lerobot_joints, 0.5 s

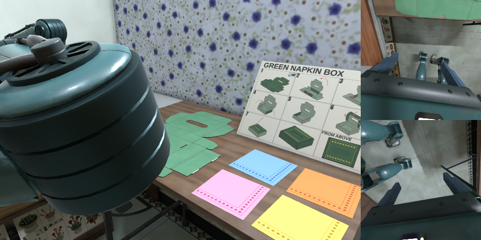R joints 107 37 -88 135 105 -90 8, 289 -101 157, 6 0 -100, 100 0 6, 110. L joints 95 54 -76 114 101 -106 62, 399 224 185, 0 0 -100, 0 -100 0, 110. Torso joints 330. Base. Camera 257 -554 421, 54 76 -37, 81 -58 -1
{"right_j1.pos": 106.7, "right_j2.pos": 37.3, "right_j3.pos": -87.5, "right_j4.pos": 134.6, "right_j5.pos": 105.0, "right_j6.pos": -90.0, "right_j7.pos": 7.8, "right_grip.pos": 100, "left_j1.pos": 95.2, "left_j2.pos": 54.1, "left_j3.pos": -75.5, "left_j4.pos": 114.2, "left_j5.pos": 100.7, "left_j6.pos": -105.9, "left_j7.pos": 62.1, "left_grip.pos": 100, "t1.pos": 330.2, "forward.pos": 0.0, "left.pos": 0.0, "turn_left.pos": 0.0}

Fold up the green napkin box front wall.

{"right_j1.pos": 106.5, "right_j2.pos": 37.3, "right_j3.pos": -87.7, "right_j4.pos": 134.7, "right_j5.pos": 104.6, "right_j6.pos": -89.9, "right_j7.pos": 7.8, "right_grip.pos": 100, "left_j1.pos": 94.7, "left_j2.pos": 40.5, "left_j3.pos": -79.7, "left_j4.pos": 113.3, "left_j5.pos": 98.6, "left_j6.pos": -100.5, "left_j7.pos": 74.0, "left_grip.pos": 100, "t1.pos": 331.7, "forward.pos": 0.0, "left.pos": 0.0, "turn_left.pos": 0.0}
